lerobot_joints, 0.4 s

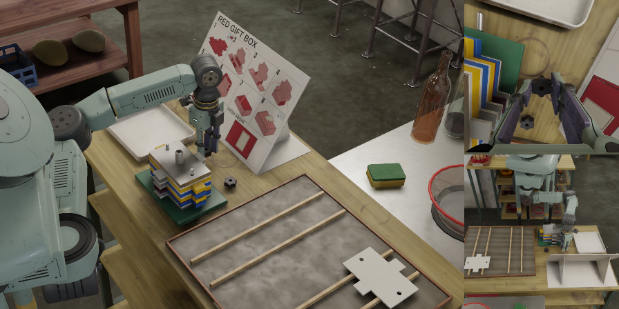R joints -88 104 79 85 76 102 -124, 622 382 52, 0 0 -100, 82 57 0, 31. Torso joints 557. Base. Camera 275 -860 1126, 24 72 -65, 95 -30 3
{"j1.pos": -88.0, "j2.pos": 104.5, "j3.pos": 78.6, "j4.pos": 84.6, "j5.pos": 76.3, "j6.pos": 102.5, "j7.pos": -124.5, "grip.pos": 26, "t1.pos": 557.2, "forward.pos": 0.0, "left.pos": 0.0, "turn_left.pos": 0.0}

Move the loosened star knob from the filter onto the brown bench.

{"j1.pos": -88.9, "j2.pos": 102.5, "j3.pos": 80.1, "j4.pos": 86.8, "j5.pos": 77.7, "j6.pos": 100.3, "j7.pos": -124.3, "grip.pos": 36, "t1.pos": 557.2, "forward.pos": 0.0, "left.pos": 0.0, "turn_left.pos": 0.0}
